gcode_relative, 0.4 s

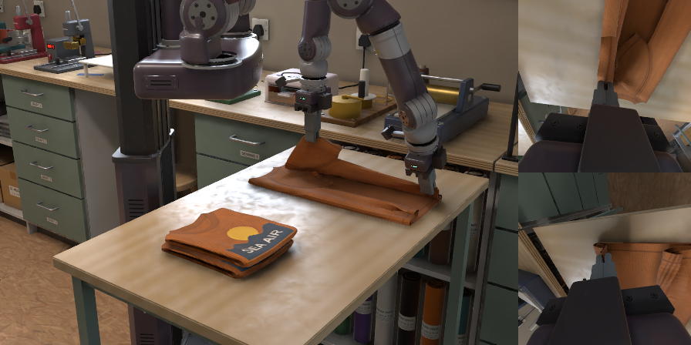R 546 -160 40, 23 36 -90, -47 -77 -43, 3. L 281 12 103, 0 0 -100, -54 -84 0, 4. Base. Camera 271 -1527 578, -8 93 -35, 100 8 -1

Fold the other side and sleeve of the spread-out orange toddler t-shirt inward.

T1 G91 G1 X0.0 Y0.0 Z0.0 A0.0 B0.0 C0.0 S0.0
T2 G91 G1 X2.7 Y3.7 Z-0.1 A0.0 B0.0 C0.0 S0.0
